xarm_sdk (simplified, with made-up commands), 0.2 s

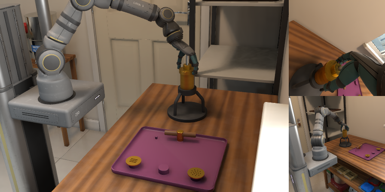R 547 195 193, -2 0 -100, 90 -44 -1, 69, tips 13 -2 104, 18 79 106, 3 80 106. Base. Camera 856 -967 636, -36 84 -42, 93 37 -5
arm.set_servo_cartesian([547.2, 194.9, 193.3, -179.3, 0.5, 63.9])
arm.set_gripper_position(726)
arm.move_thumb(12.5, -2.2, 104.1)
arm.move_index(18.0, 78.9, 105.8)
arm.move_middle(3.0, 79.7, 105.5)
base.move(0.0, 0.0, 0.0)

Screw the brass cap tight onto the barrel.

arm.set_servo_cartesian([545.7, 195.3, 192.9, -179.4, 0.1, 97.4])
arm.set_gripper_position(721)
arm.move_thumb(12.5, -1.2, 105.1)
arm.move_middle(3.1, 79.9, 105.5)
base.move(0.1, -0.1, 0.0)
